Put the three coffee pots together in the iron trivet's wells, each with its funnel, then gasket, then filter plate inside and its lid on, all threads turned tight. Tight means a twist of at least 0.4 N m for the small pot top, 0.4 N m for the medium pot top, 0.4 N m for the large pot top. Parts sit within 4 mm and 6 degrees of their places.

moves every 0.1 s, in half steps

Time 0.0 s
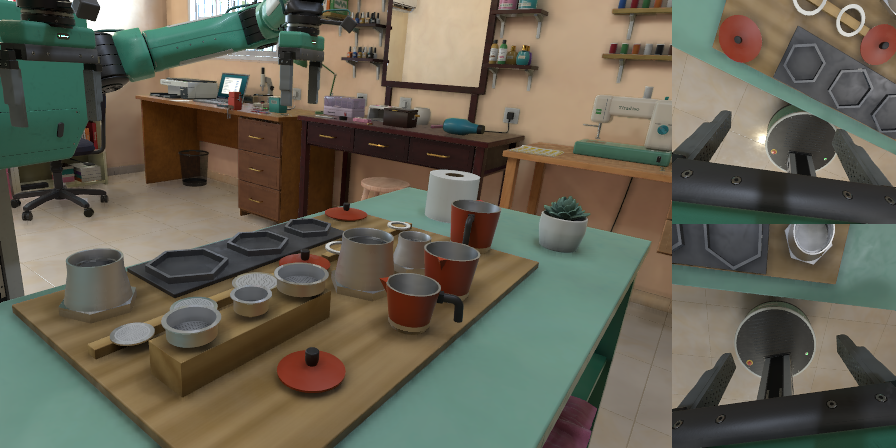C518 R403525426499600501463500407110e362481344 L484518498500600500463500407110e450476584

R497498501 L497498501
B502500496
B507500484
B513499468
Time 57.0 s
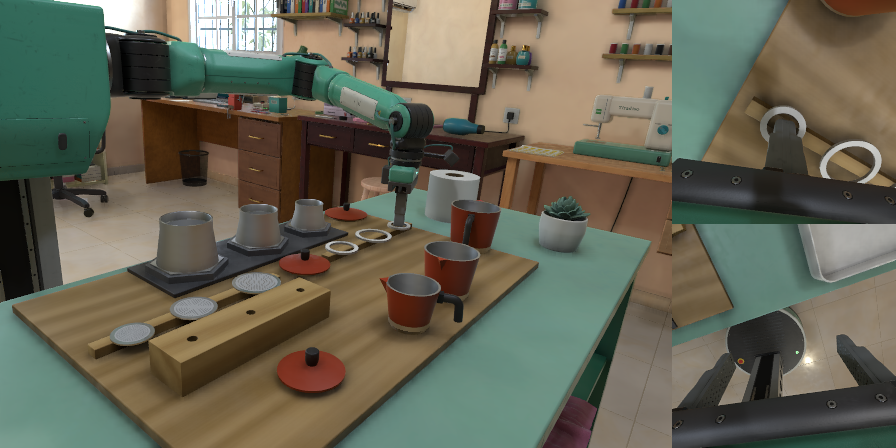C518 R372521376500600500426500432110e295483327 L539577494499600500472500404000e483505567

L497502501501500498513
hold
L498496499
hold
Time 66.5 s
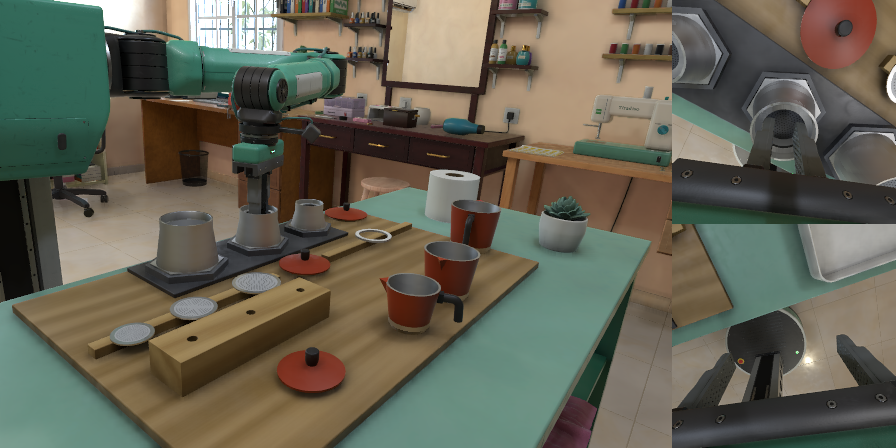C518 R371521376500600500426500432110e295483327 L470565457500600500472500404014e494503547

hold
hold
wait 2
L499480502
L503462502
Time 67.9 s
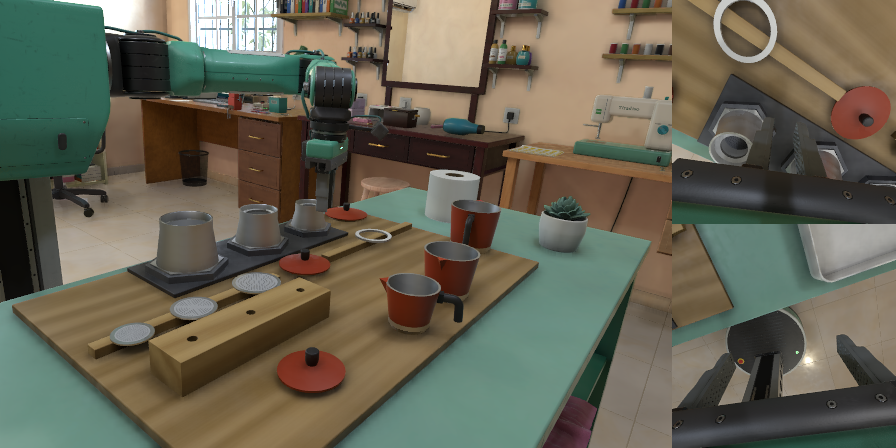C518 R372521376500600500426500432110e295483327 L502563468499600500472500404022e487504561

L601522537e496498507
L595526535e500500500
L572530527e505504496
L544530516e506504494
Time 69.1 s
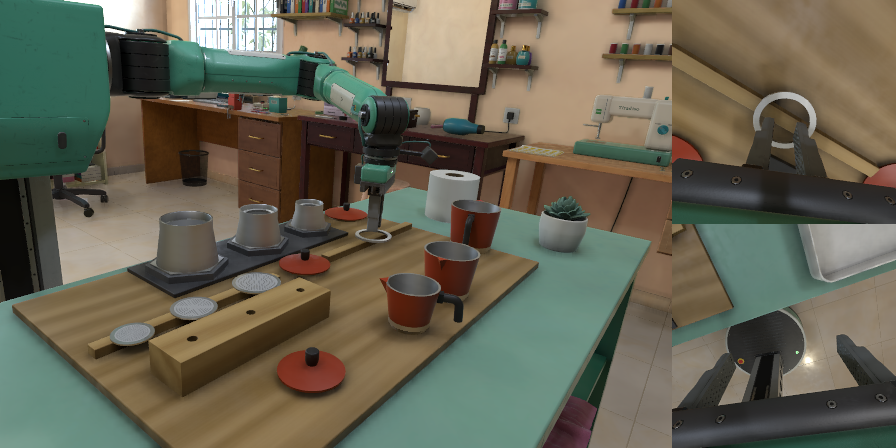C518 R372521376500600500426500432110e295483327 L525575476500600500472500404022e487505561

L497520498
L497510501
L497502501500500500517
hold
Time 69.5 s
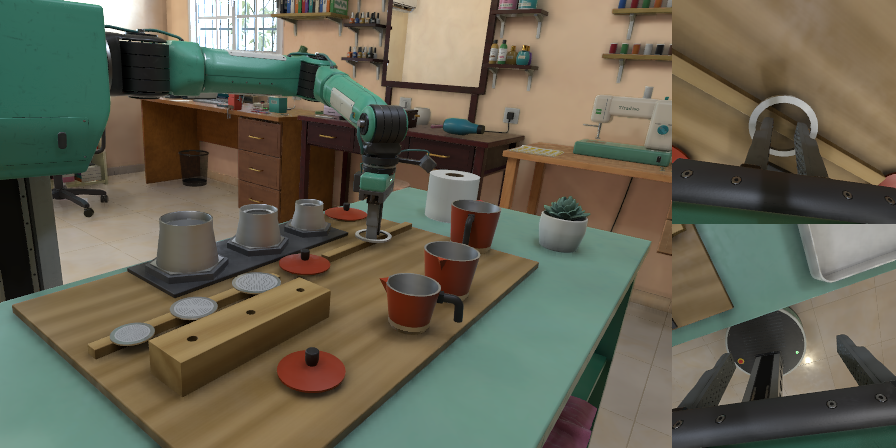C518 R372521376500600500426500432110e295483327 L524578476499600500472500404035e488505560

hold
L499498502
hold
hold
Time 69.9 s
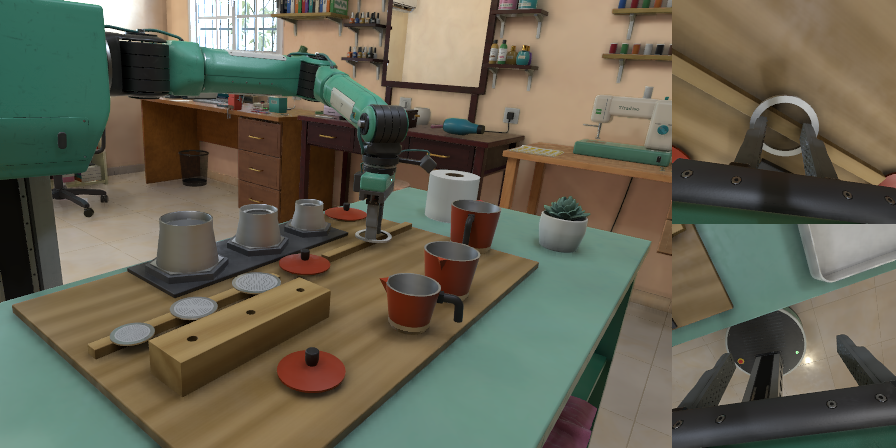C518 R372521376500600500426500432110e295483327 L524578476499600500472500404037e488505560

hold
L497488501
L496476500
L491462495
L483454490
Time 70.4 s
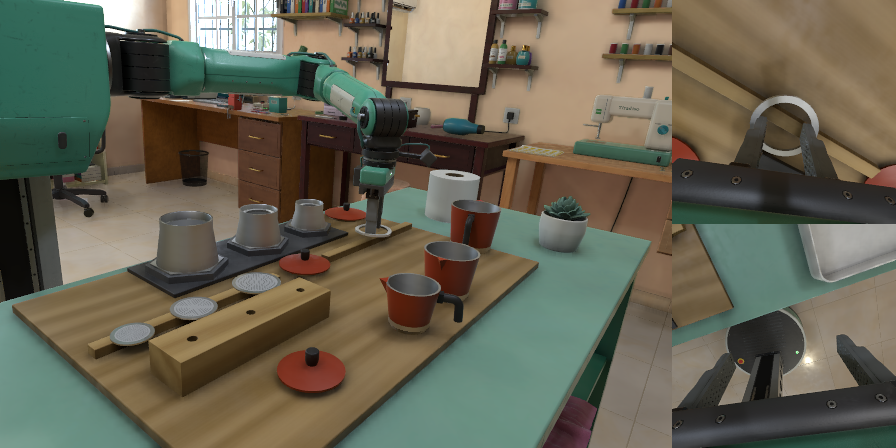C518 R372521376500600500426500432110e295483327 L524574476499600500472500404037e487505561

L461448476
L438448463
L422454451
Re500502500 L415464447e517488470
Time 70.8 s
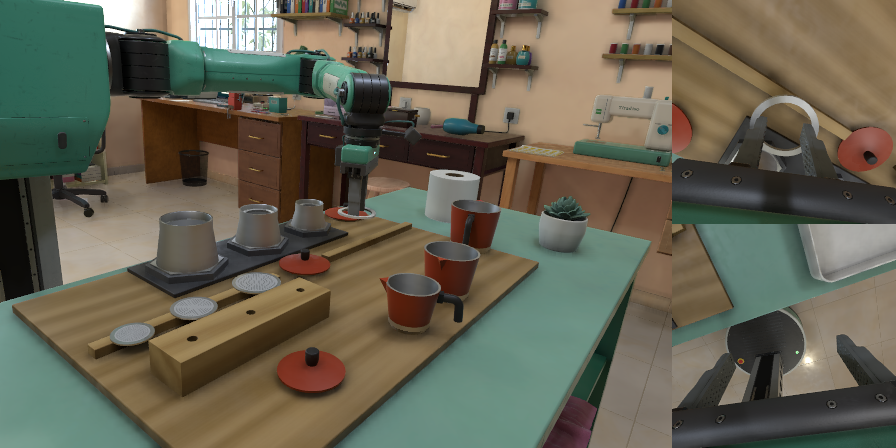C518 R372521376500600500426500432110e295483327 L513563469500600500472500404037e489504559

L412474445e520486465
L412478445e523488456
L409480446500500500500e525492448
L409480446e525488443
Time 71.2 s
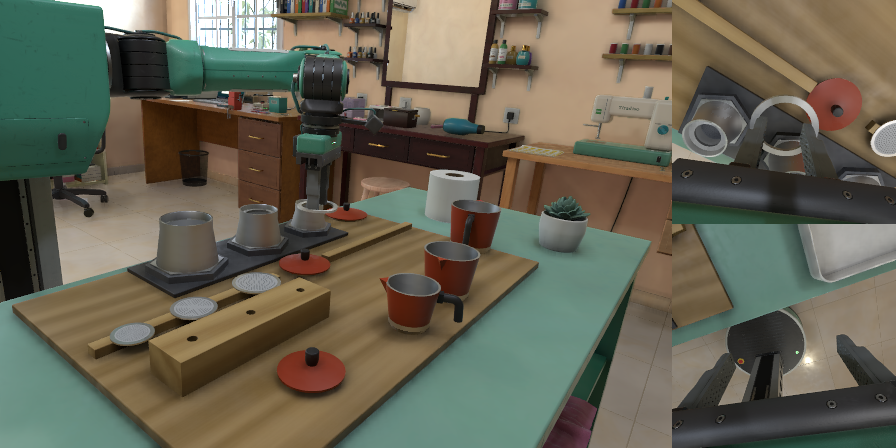C518 R372521376500600500426500432110e295483327 L494559457500600500472500404037e493501550

L410480444
L412480445
L412480445
L411480447
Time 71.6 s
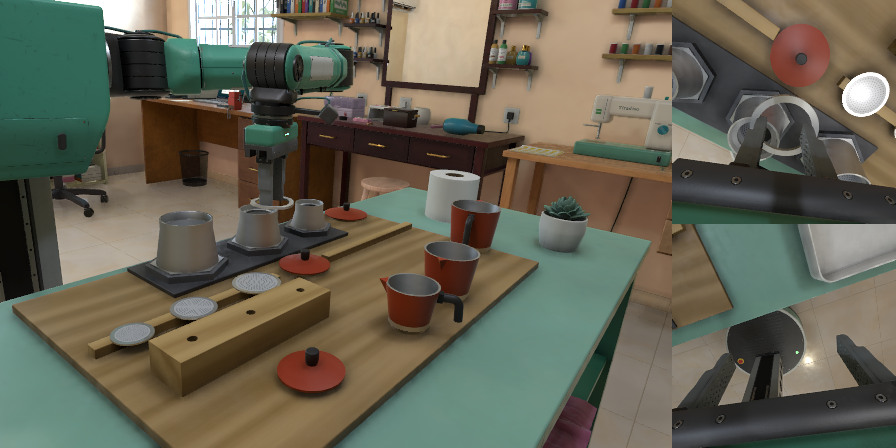C518 R371521376500600500426500432110e295483327 L475555445500600500472500404037e498499535

L409480446e520480408
L412482445e514472402
L413484446
L417488451
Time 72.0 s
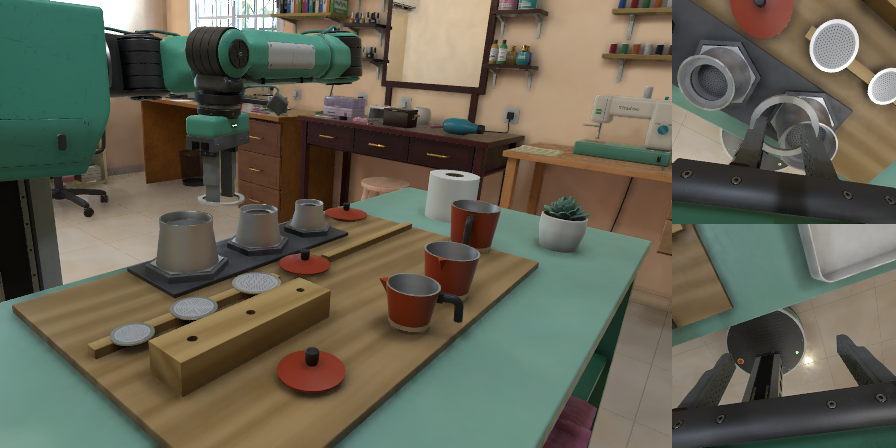C518 R371521376500600500426500432110e295483327 L456551434500600500472501404037e501494515

L438500463
L460514477
L480512491
hold
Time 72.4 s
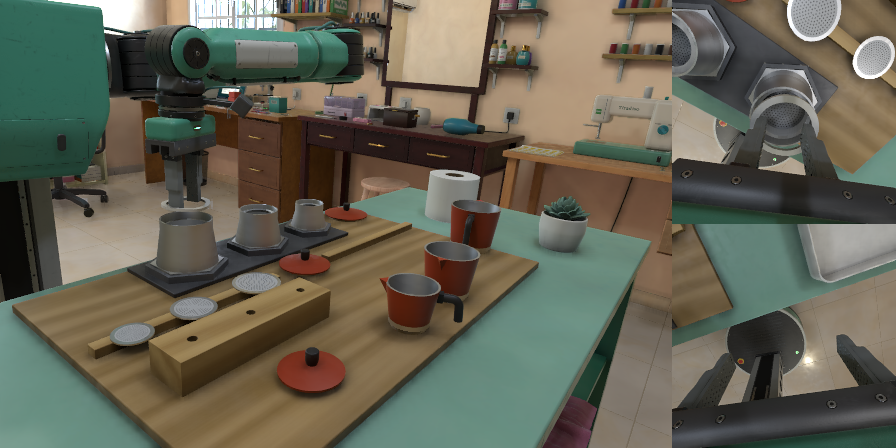C518 R371521375500600500426500432110e295483327 L447553428500600500472500404037e502493503

hold
hold
hold
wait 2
L501500503
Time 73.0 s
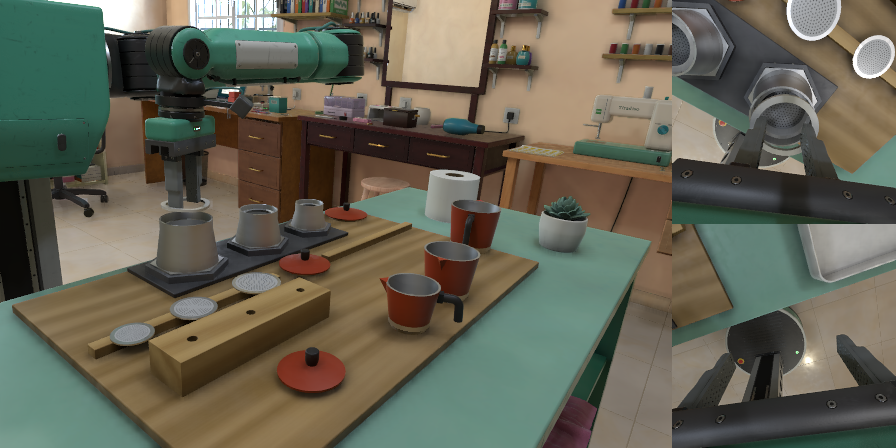C518 R371521375500600500426500432110e295483327 L447553428500600500472500404037e502494503

hold
hold
hold
L498512503
L497524505
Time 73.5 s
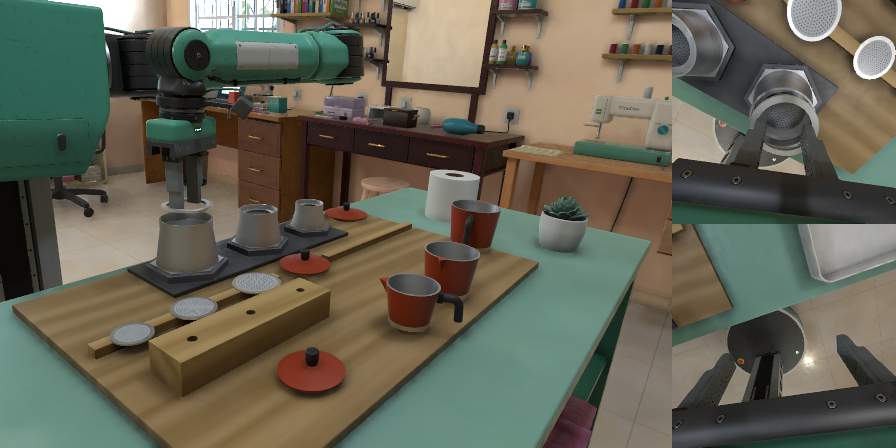C518 R371521375500600500426500432110e295483327 L447554428500600500472500404037e502494503

L497526505
L498520503
L498518503
L499516502
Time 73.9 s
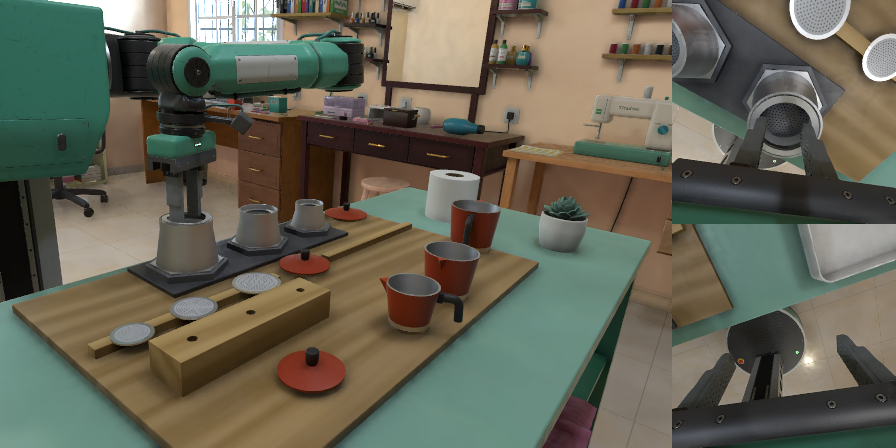C518 R371521375500600500426500432110e295483327 L447559429500600500472500404037e502497503

L499510502
L499504502
hold
hold
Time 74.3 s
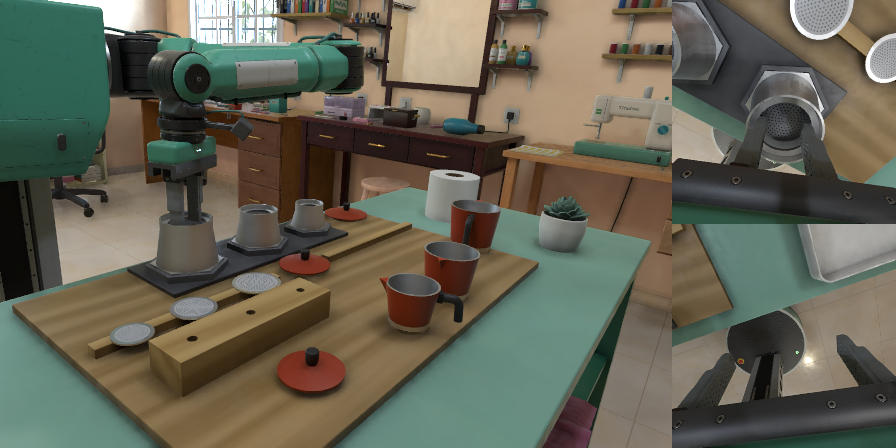C518 R371521376500600500426500432110e295483327 L447561429500600500472500404037e502498503

L499498502500500500490
hold
hold
hold
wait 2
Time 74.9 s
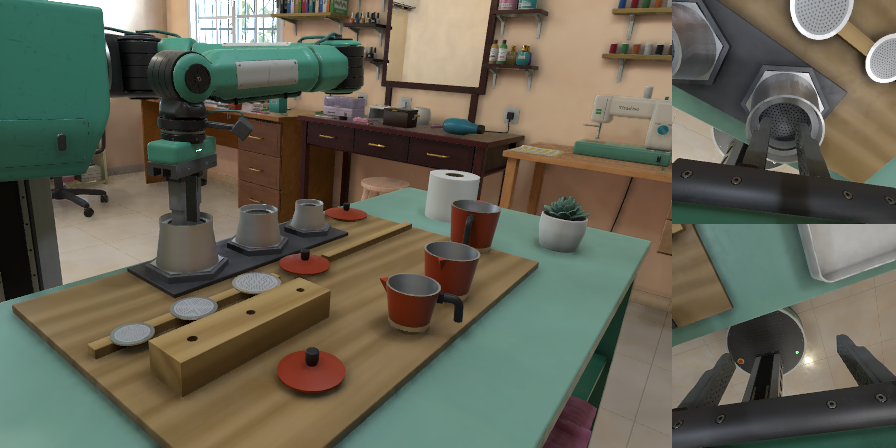C518 R371521376500600500426500432110e295483327 L447561429500600500472500404027e502498503

L497484501
L499468497500498500500
L506466481500490500500e497480485
L516474456500482500540e498480471
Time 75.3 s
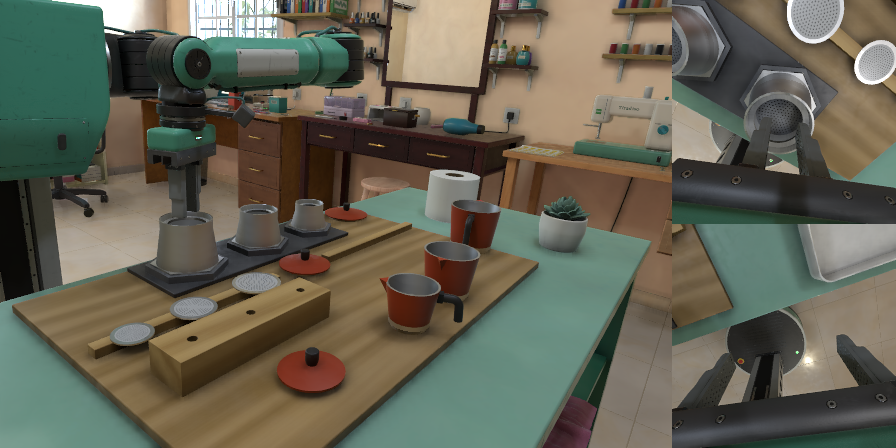C518 R371521376500600500426500432110e295483327 L448555426500600500477500403027e502495502

L524490429500478500540
L533504409500478500539
L536518401498478499500
L536528401498476499500
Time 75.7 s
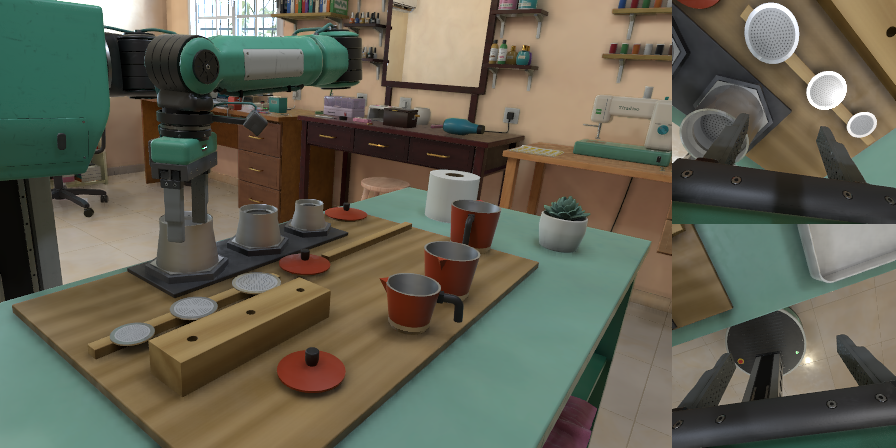C518 R371521375500600500426500432110e295483327 L455557406500600500493500400074e500495489

L530548414498476499500
L525562431498478499500e485526441
L516564461498478499500e492528466
Re505504498 L507552483498478499500
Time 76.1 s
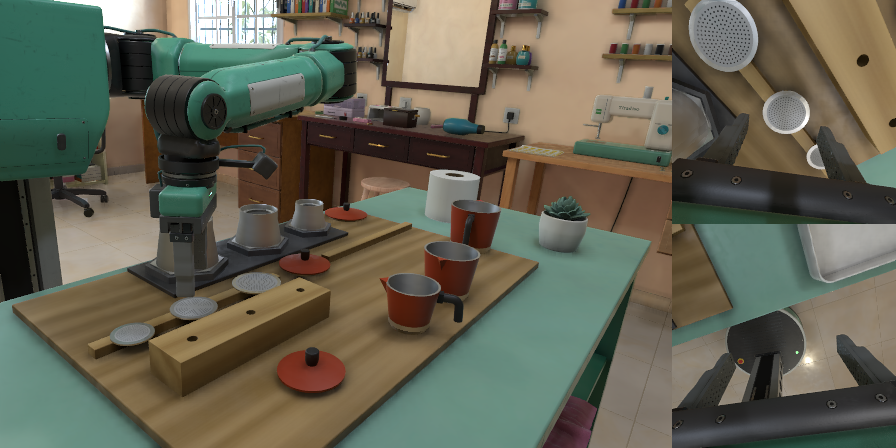C518 R371521375500600500426500432110e295483327 L459569393499600500510501401074e498501478

L501530498498486499500
L499512502
hold
hold
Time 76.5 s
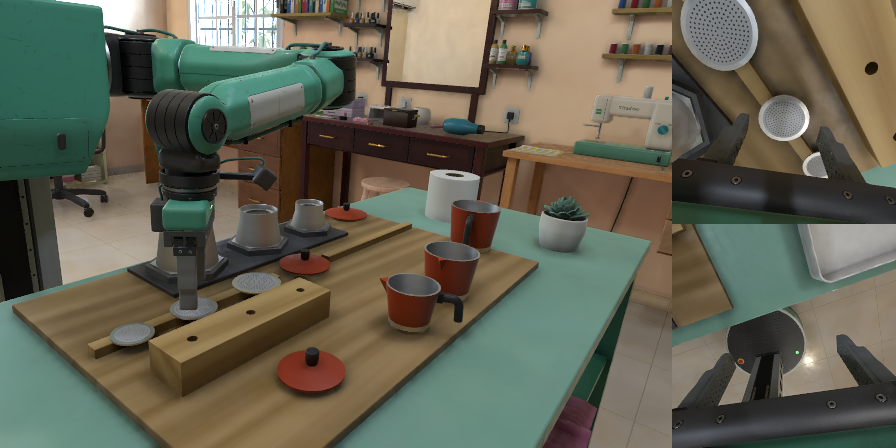C518 R371521375500600500426500432110e295483327 L459572393500600500514500401074e497503477

L499514502
L499528502
L498528503
L501520503
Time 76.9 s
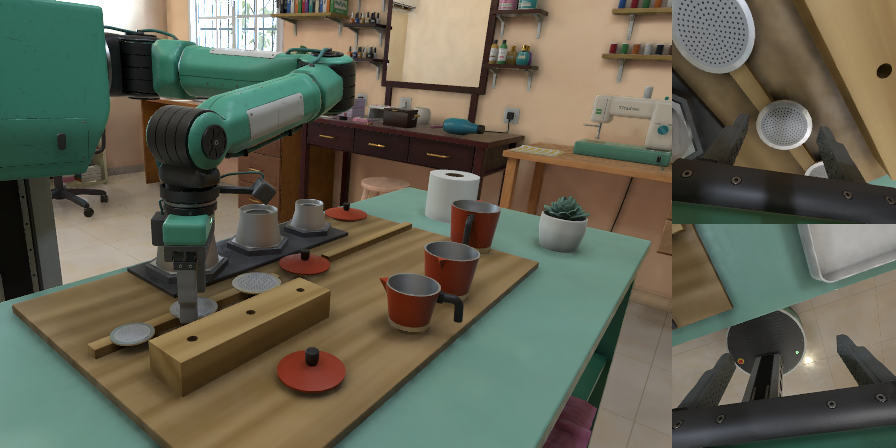C518 R371521375500600500426500432110e295483327 L459577393500600500514500401074e497506477

L499510502
L499502502
hold
L499498502500500500482
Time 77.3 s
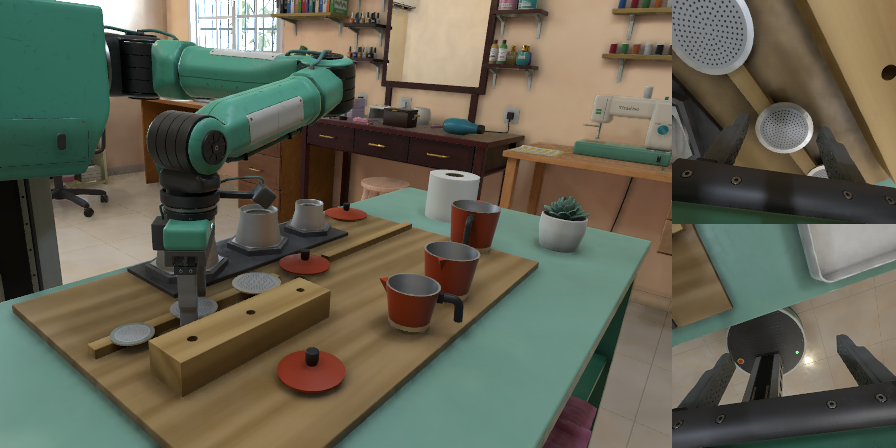C518 R371521375500600500426500432110e295483327 L459578393500600500514500401074e497506477

hold
hold
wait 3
L501488503
L501476503
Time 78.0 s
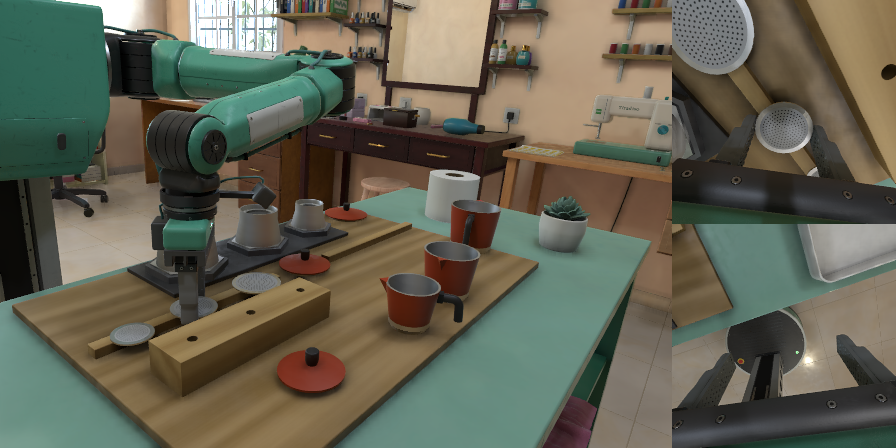C518 R371521375500600500426500432110e295483327 L459577393500600500514500401059e497506477

L500460504
L500448509e502470508
L502430524
L505418544
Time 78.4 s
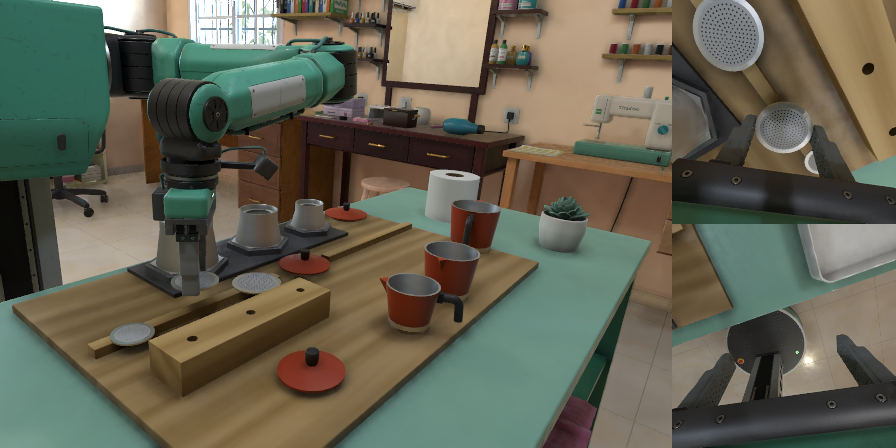C518 R371521375500600500426500432110e295483327 L460567395500600500514500401059e498500480

L510424568
L512440588
L516460601
L518476607
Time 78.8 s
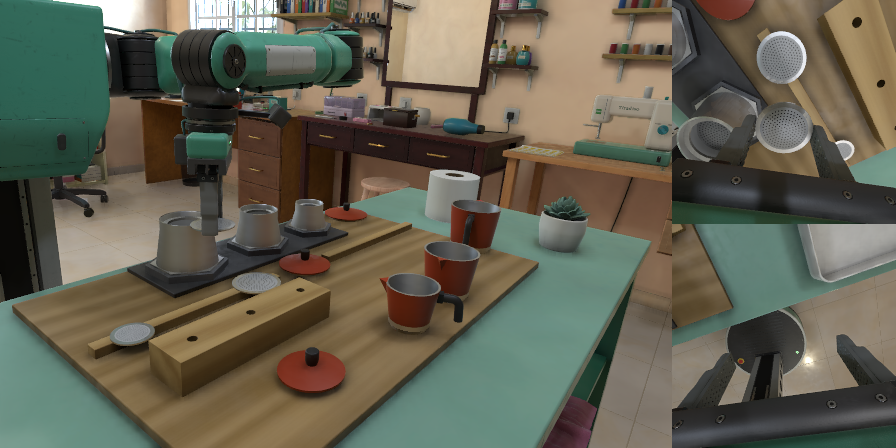C518 R371521376500600500426500432110e295483327 L462554412500600499514499401059e501495497

L517490608e503496608
L516496610
L516500610
L516502610
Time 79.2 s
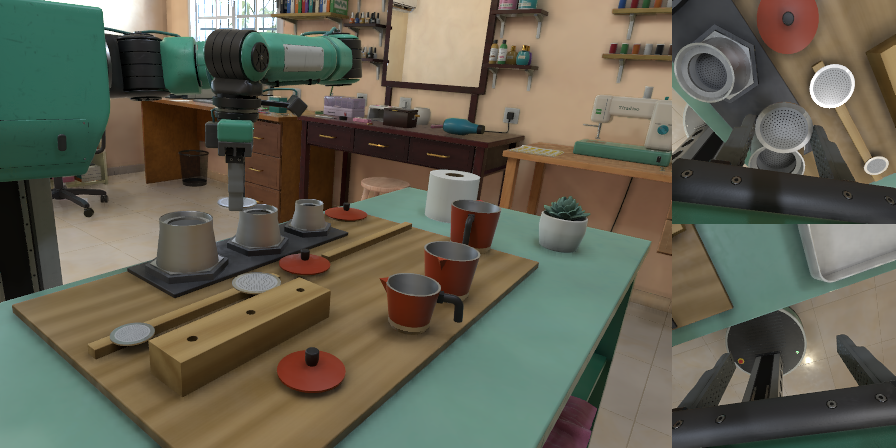C518 R371521376500600500426500432110e295484327 L466553435500600499514499401059e501495522

L517504608
L514508600
L510516575
L505522549
